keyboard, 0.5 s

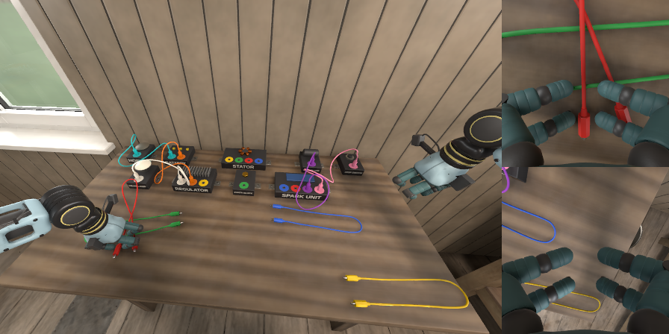R 413 382 321, -5 98 17, 97 0 26, 22, tips 19 -19 109, 19 19 109, -19 19 109, -19 -19 109. L -371 534 258, -1 99 14, 100 0 8, 22, tips 19 19 109, 19 -19 109, -19 -18 107, -19 18 107. Base. Camera 528, 0 68 74, 100 0 0

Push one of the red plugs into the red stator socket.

L> x16 thumb 0 -8 0 index 0 9 0 middle 0 6 0 ring 0 -7 0
